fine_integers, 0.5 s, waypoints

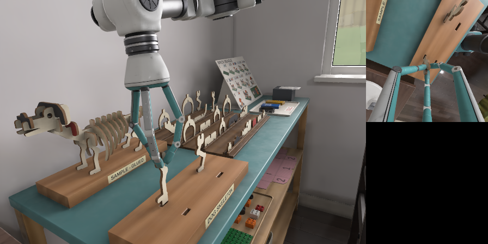R 545 22 132, -9 7 -99, -86 50 11, 7, tips 0 -7 199, 10 6 200, -9 6 200. Base. Camera 471 459 342, 6 -95 -29, -100 -4 -5
54453,2247,13249,15351,-26879,-1572,732,0,-741,19909,1023,552,19951,-942,596,19975,0,0,0

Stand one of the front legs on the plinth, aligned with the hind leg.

54547,2177,12930,15376,-26908,-1566,1154,0,1225,19123,911,-883,19655,-786,-880,19668,2,-27,1
